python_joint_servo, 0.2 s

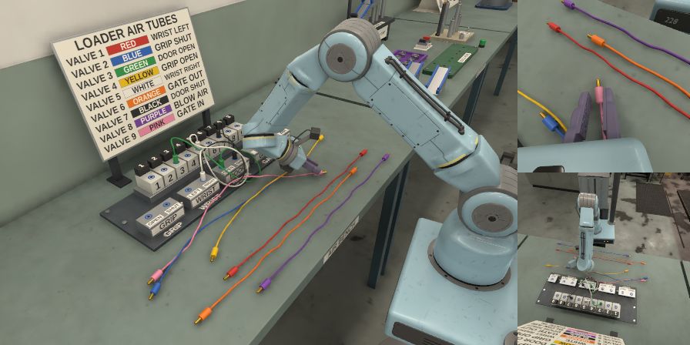R joints -3 45 -4 101 -56 96 -51, 465 -91 878, -64 -47 -61, -60 80 1, 19. Torso joints 470. Base. Camera 160 735 1472, 42 -71 -57, -87 -49 -3
arm.servo_j([-0.047, 0.785, -0.072, 1.760, -0.969, 1.678, -0.899])
arm.gripper.move(0.019)
torso.move(0.470)
base.move(0.000, 0.000, 0.000)

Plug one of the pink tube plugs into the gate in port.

arm.servo_j([-0.042, 0.801, -0.068, 1.769, -0.959, 1.644, -0.872])
